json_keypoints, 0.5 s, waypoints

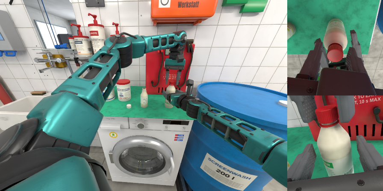R 559 347 107, 50 86 -10, 87 -50 0, 74. L 562 351 170, 0 1 -100, 56 -83 0, 46. Camera 101 69 339, 59 67 -44, 75 -66 0
{"right": {"points": [499.7, 243.4, 119.3, 518.8, 370.2, 107.1, 599.9, 323.3, 106.8]}, "left": {"points": [561.8, 349.9, 290.3, 580.0, 323.3, 170.2, 543.3, 377.7, 170.5]}}

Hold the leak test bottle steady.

{"right": {"points": [480.1, 214.2, 120.7, 490.1, 341.8, 105.8, 574.3, 300.7, 105.7]}, "left": {"points": [539.7, 366.6, 326.9, 557.9, 340.0, 206.8, 521.3, 394.4, 207.1]}}
